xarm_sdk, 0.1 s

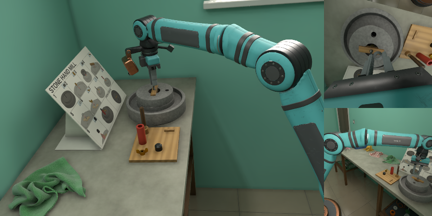R 854 -322 153, 0 0 -100, -63 78 1, 25. Camera 305 755 736, 38 -77 -51, -92 -38 -10
arm.set_servo_cartesian([854.1, -321.6, 153.5, 179.7, 0.0, -141.0])
arm.set_gripper_position(194)

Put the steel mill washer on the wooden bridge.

arm.set_servo_cartesian([866.3, -340.8, 139.7, 180.0, 0.0, -144.3])
arm.set_gripper_position(0)
